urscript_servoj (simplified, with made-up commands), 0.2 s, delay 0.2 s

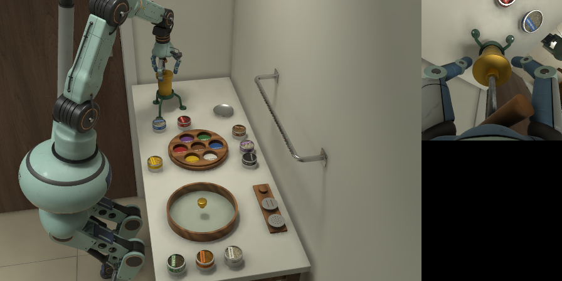R joints -49 15 101 -9 58 -136, 305 346 191, 0 0 -100, -99 -16 0, 79, tips 0 -47 146, 41 24 147, -41 24 147. Torso joints 201. Base. Camera 152 -1455 1247, 15 77 -62, 98 -18 2
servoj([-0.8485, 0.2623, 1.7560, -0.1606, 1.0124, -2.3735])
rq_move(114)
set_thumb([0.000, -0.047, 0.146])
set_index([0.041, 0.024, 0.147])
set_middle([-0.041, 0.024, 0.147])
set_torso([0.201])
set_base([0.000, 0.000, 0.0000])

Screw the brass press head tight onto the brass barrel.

servoj([-0.8481, 0.2636, 1.7584, -0.1610, 1.0079, -2.3636])
rq_move(156)
set_thumb([0.000, -0.038, 0.146])
set_index([0.031, 0.018, 0.146])
set_middle([-0.031, 0.018, 0.146])
